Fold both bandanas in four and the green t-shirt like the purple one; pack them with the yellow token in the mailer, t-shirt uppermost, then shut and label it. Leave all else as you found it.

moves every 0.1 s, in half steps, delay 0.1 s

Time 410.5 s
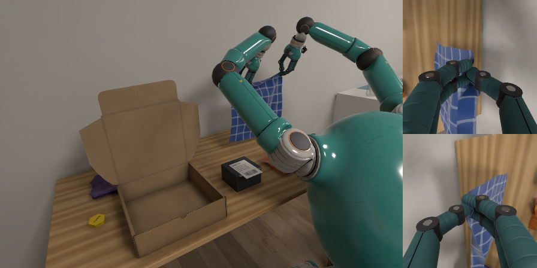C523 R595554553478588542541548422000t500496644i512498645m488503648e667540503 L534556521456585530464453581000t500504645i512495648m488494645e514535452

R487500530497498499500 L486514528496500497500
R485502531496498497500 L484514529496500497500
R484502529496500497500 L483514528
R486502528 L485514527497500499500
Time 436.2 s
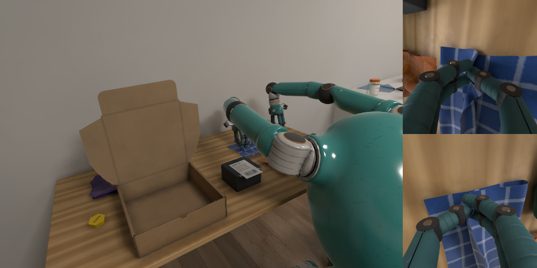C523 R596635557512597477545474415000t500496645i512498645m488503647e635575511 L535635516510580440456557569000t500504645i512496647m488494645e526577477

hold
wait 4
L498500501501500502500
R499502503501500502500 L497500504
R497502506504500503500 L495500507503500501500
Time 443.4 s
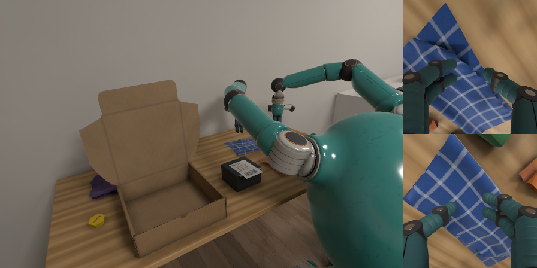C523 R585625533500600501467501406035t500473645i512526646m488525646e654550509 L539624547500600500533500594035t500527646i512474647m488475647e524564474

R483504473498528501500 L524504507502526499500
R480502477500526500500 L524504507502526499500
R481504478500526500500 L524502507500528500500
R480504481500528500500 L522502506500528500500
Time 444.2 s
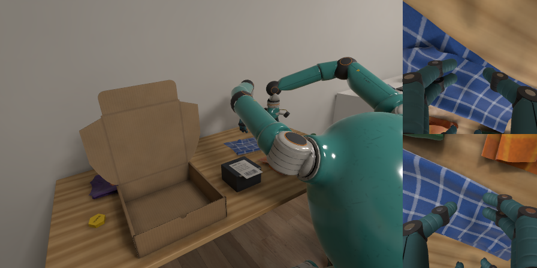C523 R576626524500600500432500427035t500473645i512526646m488525646e646547506 L549625550500600500568500574035t500527646i512474647m488475647e531567477

R481506490500528500500e479494491 L523506496500528500500
R482508492500526500500e480498493 L523508496500526500500
R483514491500526500500e481502495 L522512495500526500500
R484514493501526502500e484502495 L522514495500526500500
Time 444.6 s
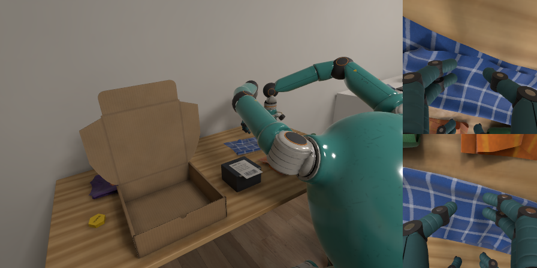C523 R572628522501600500419500442035t500473645i512526646m488525646e642546504 L554627549500600500581500558035t500527646i512474647m488475647e533567477

R487514493500524500500e486502496 L518514495500524500500e502498499
R489514497500522500500e486502496 L514514497500522500500
R492516498500520500500 L511514499502518499500
R494518497500516500500 L510520497500516500500
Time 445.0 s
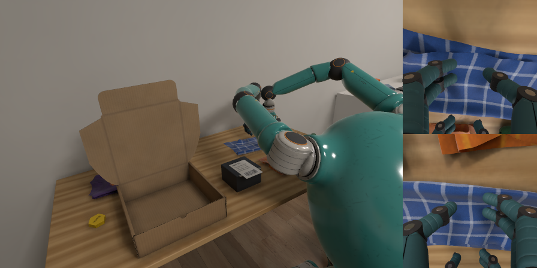C523 R570631521500600500410500457035t500473645i512526646m488525646e638547503 L557630548500600500590500543035t500527646i512474647m488475647e533567478

R495522498500510500500 L505522497500510500500
R496526500500506500500 L504526500500506500500
R498522501 L501522502500504500500
R500514500500502500500 L500514500
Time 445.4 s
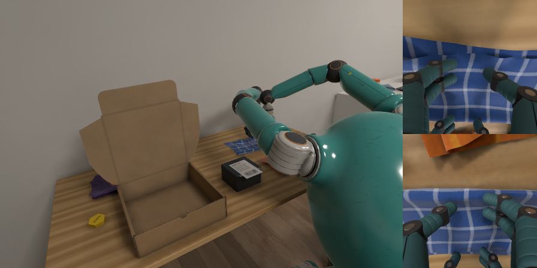C523 R569636521501600500407501464035t500473645i512526646m488525646e636549503 L558635548500600500593500537035t500527646i512474647m488475647e533570478

R500506500
L500502500
hold
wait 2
R500506500 L499506498
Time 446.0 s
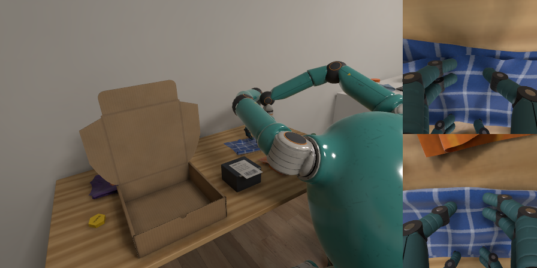C523 R569637521501600500406501465035t500473645i512526646m488525646e636550504 L558636548500600500593500536035t500527646i512474647m488475647e533571478

R500514500 L497512499
R500518500 L496516500
R500516500 L497516499
R500510500 L499514498
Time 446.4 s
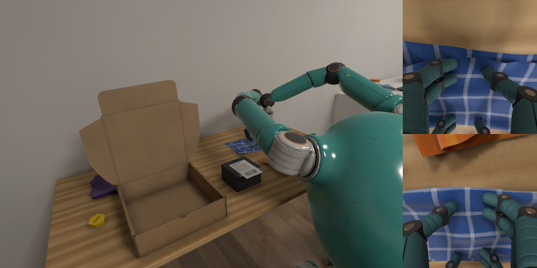C523 R569639521500600500406500465035t500473645i512525646m488525646e635551504 L558638548500600500593500536035t500527646i512475646m488475647e532572478

R501510502500500500500
Rm500501501
L497512499
R500508500
L499510498
R501506502i500501501 Li500499501
Rm500502501
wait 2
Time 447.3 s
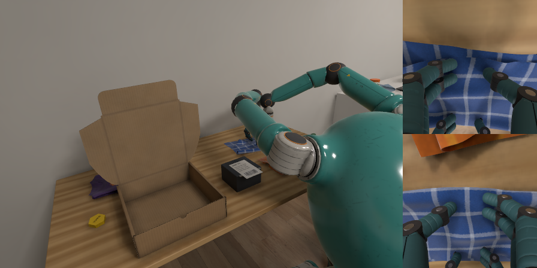C523 R569639521500600500406500465035t500473645i512525646m488525647e635552504 L558638548500600501593500536035t500527646i512475646m488475646e532572478

R500508500i500501501m500502501 Lt500499500
hold
Rt500501501
Rm500503501
Rt500504500i500496500m500497500 Lt500495500i500503501m500503501
Rt500506500i500495500m500495500 Li500505500m500504500
R501508502t500506500i500495500m500495500 Lt500495500m500505500
Rt500506500i500495500m500495500 L500510500t500495500i500505500m500505500
Rt500506500i500495500m500495500 Lt500495500i500505500m500505500
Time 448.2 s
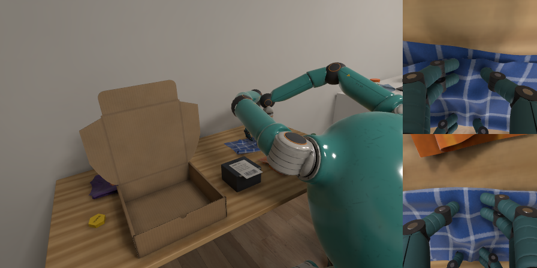C523 R568639521500600500406500465027t500477646i512522647m488522647e635551504 L558638547500600501593500536028t500523646i512478647m488478647e532571478

Rt500506500i500495500m500494500 Lt500495500i500505500m500505500
Rt500506500i500495500m500494500 Lt500495500i500505500m500505500
R500506500t500501500i500495500m500494500 Lt500495500i500505500m500505500
Ri500495500m500494500 Lt500494500i500505500m500505500
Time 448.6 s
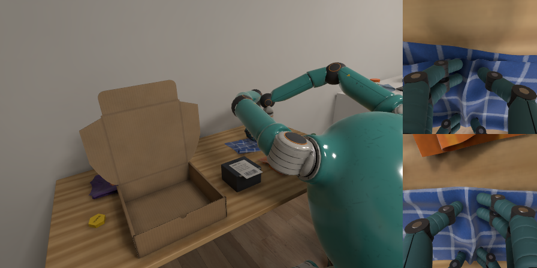C523 R569639521500600500406500465016t500482646i512517647m488516647e635551504 L558638548500600501593500536019t500519646i512483647m488483647e532572478

R500508500i500494500m500494500 Lt500497500i500505500m500506500
Ri500494500m500494500 Lt500500499i500505500m500506500
Ri500494500m500494500 Li500505500m500506500
Rt500500499i500494499m500494499 Li500505500m500506500
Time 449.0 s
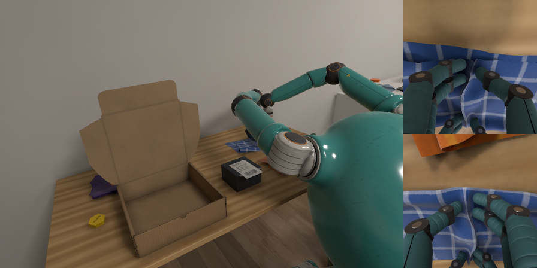C523 R568639521500600500406500465012t500481646i512512647m488509647e635551504 L558638548500600501593499536011t500516646i512488647m488488647e532572478

Ri500494499m500494499 Li500505500m500506500
Ri500494500m500494500 Lt500501500i500505500m500506500
Ri500495500 Li500505500m500505500
R503508501i500495500 Li500505500m500505500
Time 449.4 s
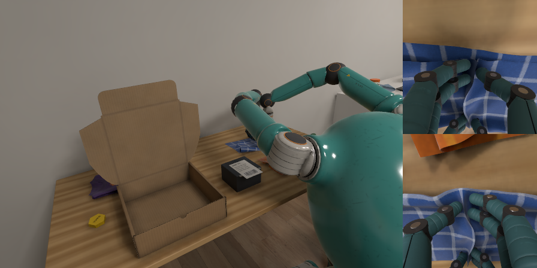C523 R568639521500600500406500465006t500481645i512507647m488503647e635552504 L557638547500600501593500536006t500517645i512493646m488495647e532572478

Ri500499500 Li500505500
Rt500511496i500492496m500492496 Lt500496499i500503499m500504499
Rt500521491i500485492m500485491 Lt500484494i500510495m500511494
Rt500526487i500481489m500480488 Lt500475488i500517490m500518489
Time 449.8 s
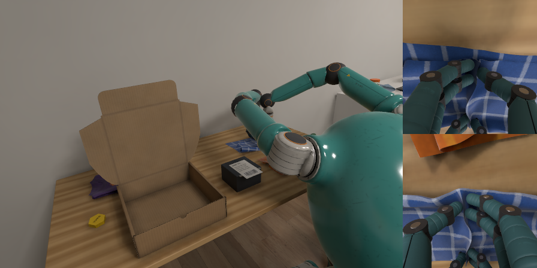C523 R568639521500600500406500465000t500483645i512502646m488498646e635552504 L557638547500600501593500536002t500518645i512498646m488499647e532572478

R501506502 Lt500475486i500518489m500519488
R501508502m500482489 Lt500476487
L500508500
Rt500523488 L500508500i500516491
L500510500
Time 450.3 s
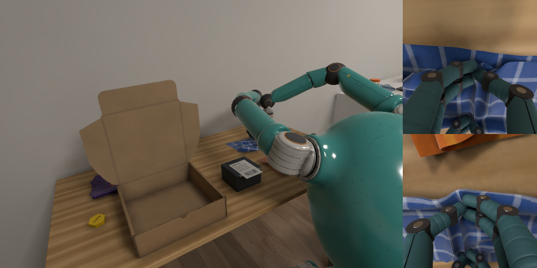C523 R569640521500600501406500465000t500487644i512498644m488497645e635552504 L558638548500600501593500536000t500513643i512502644m488501645e532572478

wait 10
R501510502
hold
R501508502
hold
hold
hold
hold
hold
hold
hold
R503504501 L499506498
R503500501 L499502498
R500492500 L500494500
R500482500 L500486500
R500476500i500485491 L502478499
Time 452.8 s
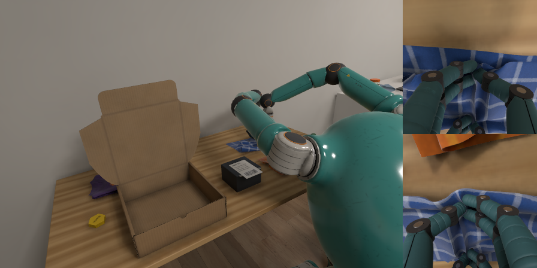C523 R569639521500600500406500465000t500487644i512498644m488497645e636552505 L558638547500600500593500536000t500513643i512502644m488501645e532572478

R500476500498498501500 L502478499
R500478500 L500478500
R500478500 L500478500
R500478500 L500478500
